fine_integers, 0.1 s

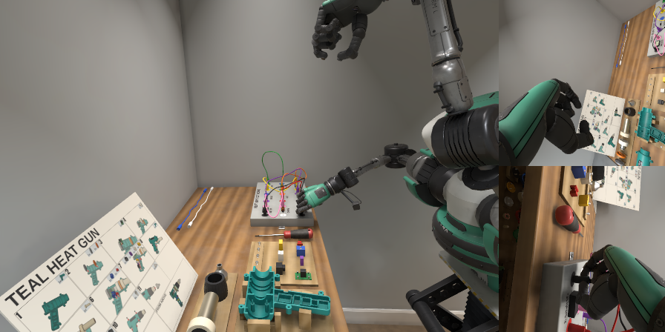R 507 -297 49, 59 -44 -68, 66 75 8, 0, tips 14 37 105, 18 58 109, 7 45 64, -10 43 56, -22 42 51. L 479 135 568, 34 20 -92, -72 68 -13, 13, tips 17 -27 107, 17 -66 107, 6 -44 75, -10 -40 66, -21 -39 59. Base. Camera 583 765 536, 10 -96 -27, -99 -9 -5
50689,-29705,4880,8620,21647,-2695,0,1409,3741,10522,1817,5829,10880,675,4481,6351,-999,4322,5643,-2196,4193,5122,47857,13491,56831,-11176,24961,553,1267,1740,-2730,10667,1734,-6639,10744,639,-4355,7453,-976,-4002,6607,-2135,-3895,5942,0,0,0

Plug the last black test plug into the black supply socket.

50630,-29653,4842,8615,21716,-2759,307,1768,3140,10672,1781,6331,10729,576,4470,7181,-1000,3972,6355,-2098,3841,5688,47944,13399,56839,-11171,24963,565,1251,1739,-2692,10681,1727,-6685,10736,564,-4329,7479,-977,-4007,6567,-2088,-3912,5913,0,0,-1
